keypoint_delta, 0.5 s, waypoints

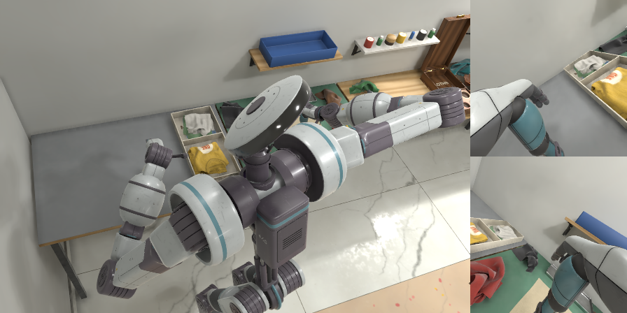R 405 1345 1292, -19 95 25, -60 -31 74, 84, tips 21 -13 152, 21 127 154, 8 54 93. L -185 1392 1037, -4 100 8, 36 9 -93, 104, tips 22 2 154, 30 -120 155, 6 -124 154. Base. Camera 1531, 8 78 61, 99 -10 0

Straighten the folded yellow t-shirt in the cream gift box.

R500501500504501497498499504t500500500i500502499m500500500 L551508528467496506550506484t500491500i500509499m499511500 B500500500
